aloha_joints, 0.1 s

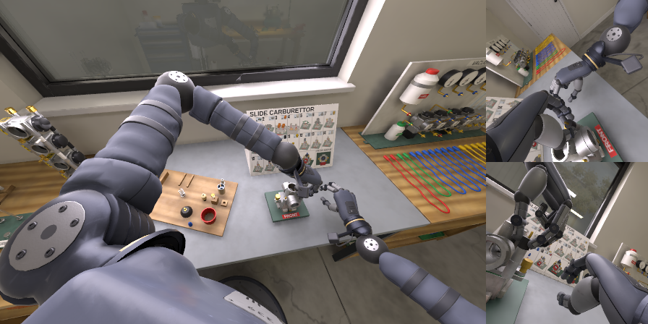R joints 47 43 -85 99 -60 -24 128, 566 -48 73, 50 51 -70, 63 34 70, 23, tips 15 28 124, 24 66 125, 6 66 126, -10 40 66, -21 39 60. L joints 97 32 -117 113 56 -38 52, 486 24 128, 0 0 -100, -67 74 0, 10, tips 16 -34 124, 24 -59 125, 6 -60 125, -10 -41 57, -21 -41 52. Torso joints 720. Base. Head 32 48. Camera 116 43 630, 56 36 -74, 54 -84 0
[1.700, 0.564, -2.045, 1.970, 0.970, -0.659, 0.902, 0.11, 0.016, -0.034, 0.124, 0.024, -0.059, 0.125, 0.006, -0.060, 0.125, -0.010, -0.041, 0.057, -0.021, -0.041, 0.052, 0.812, 0.758, -1.487, 1.726, -1.054, -0.426, 2.242, 0.24, 0.015, 0.028, 0.124, 0.024, 0.066, 0.125, 0.006, 0.066, 0.126, -0.010, 0.040, 0.066, -0.021, 0.039, 0.060, 0.720, 0.000, 0.000, 0.000, 0.566, 0.838]

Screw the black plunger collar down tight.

[1.697, 0.563, -2.041, 1.971, 0.964, -0.667, 0.915, 0.00, 0.015, -0.044, 0.121, 0.023, -0.054, 0.124, 0.006, -0.055, 0.123, -0.010, -0.041, 0.056, -0.021, -0.041, 0.052, 0.811, 0.758, -1.487, 1.725, -1.056, -0.426, 2.243, 0.24, 0.014, 0.028, 0.124, 0.023, 0.066, 0.125, 0.005, 0.066, 0.126, -0.010, 0.040, 0.066, -0.022, 0.039, 0.060, 0.720, 0.000, 0.000, 0.000, 0.565, 0.838]
